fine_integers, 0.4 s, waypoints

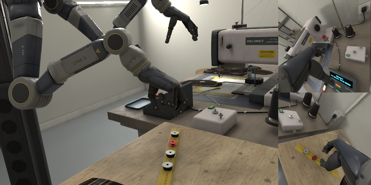R 464 -362 970, -1 0 -100, 98 -22 -1, 27, tips 16 30 122, 23 72 125, 6 74 123, -10 40 64, -22 39 58. L 601 23 1133, 0 0 -100, -100 0 0, 96, tips 15 12 123, 21 -106 124, 4 -106 125, -13 -107 122, -28 -104 102. Camera 368 -1026 1226, 4 96 -28, 99 -6 -9
46376,-36211,96993,-24488,-19587,28,2737,1573,3040,12184,2288,7183,12459,604,7369,12332,-1008,4025,6381,-2151,3912,5797,60074,2278,113269,-22218,22208,46,9600,1501,1198,12309,2112,-10566,12424,401,-10619,12530,-1257,-10691,12154,-2816,-10436,10223

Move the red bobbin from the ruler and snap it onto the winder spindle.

47789,-36299,90868,-25147,-18948,-10,5247,1534,1314,12416,2340,8074,12544,649,8090,12499,-1010,4029,6627,-2135,3908,5987,60068,2291,113273,-22220,22215,33,9600,1501,1198,12309,2112,-10566,12424,401,-10619,12530,-1257,-10691,12154,-2816,-10436,10223
